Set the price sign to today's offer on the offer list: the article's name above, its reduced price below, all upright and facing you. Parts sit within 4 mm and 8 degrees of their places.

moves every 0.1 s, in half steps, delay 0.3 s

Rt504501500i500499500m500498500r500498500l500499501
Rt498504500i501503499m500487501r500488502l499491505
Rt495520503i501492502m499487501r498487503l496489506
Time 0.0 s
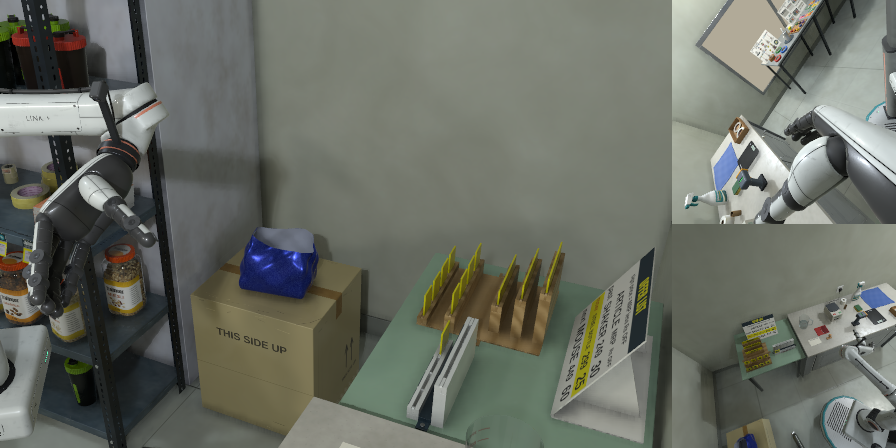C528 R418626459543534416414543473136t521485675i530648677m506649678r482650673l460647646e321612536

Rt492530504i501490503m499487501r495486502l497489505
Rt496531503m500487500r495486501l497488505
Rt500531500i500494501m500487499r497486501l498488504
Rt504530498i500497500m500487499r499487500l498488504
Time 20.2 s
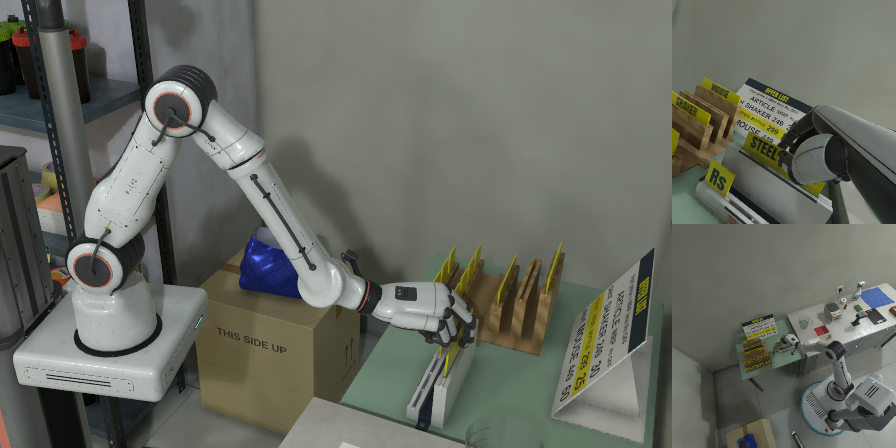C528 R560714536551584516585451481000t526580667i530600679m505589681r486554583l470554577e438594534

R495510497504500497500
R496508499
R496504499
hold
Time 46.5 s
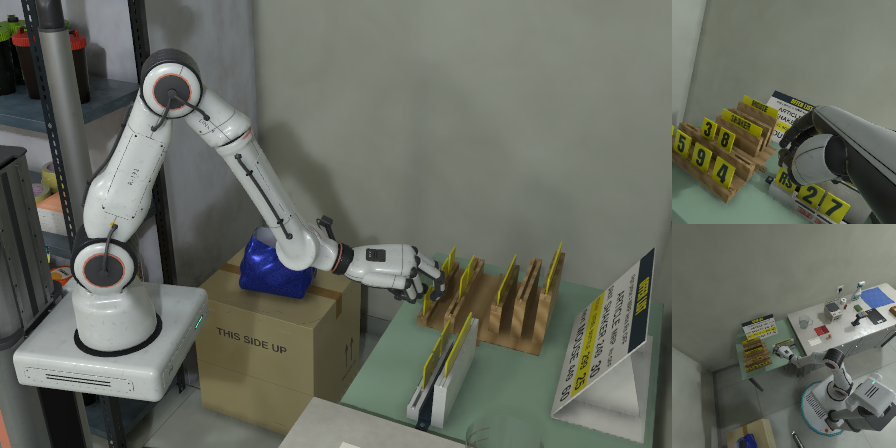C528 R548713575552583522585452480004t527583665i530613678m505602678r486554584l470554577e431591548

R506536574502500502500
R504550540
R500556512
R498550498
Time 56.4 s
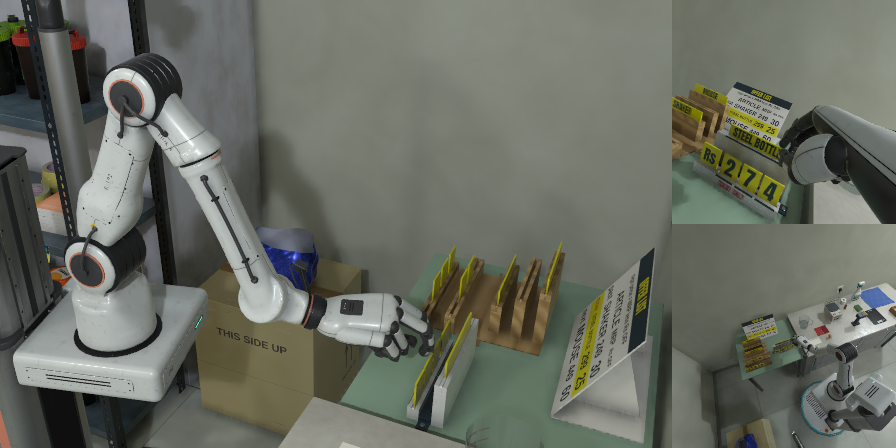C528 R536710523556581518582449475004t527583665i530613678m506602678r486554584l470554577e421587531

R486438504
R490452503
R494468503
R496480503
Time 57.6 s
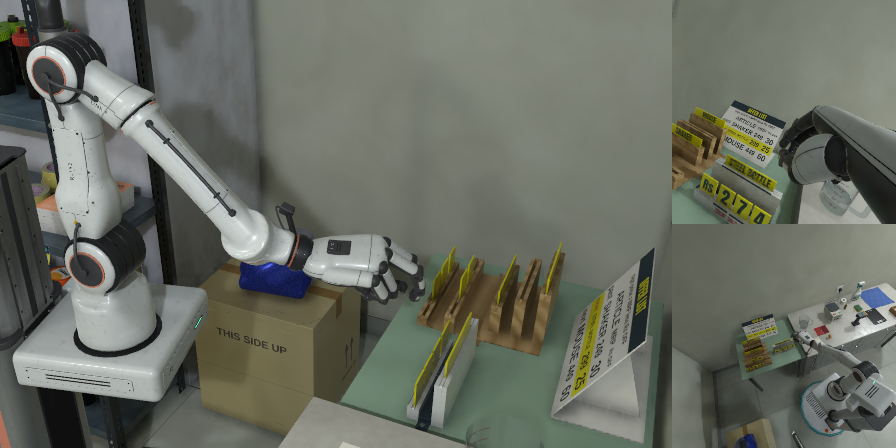C528 R530681525556581518582449476004t527583665i530613678m506602678r486554584l470554577e391582541

hold
hold
hold
hold
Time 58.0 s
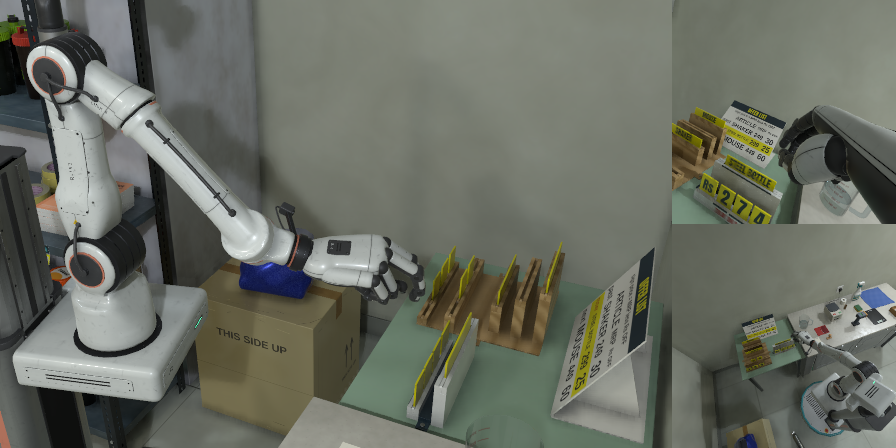C528 R530681525556581518582449476004t527583665i530613678m506602678r486554584l470554577e391582541

done
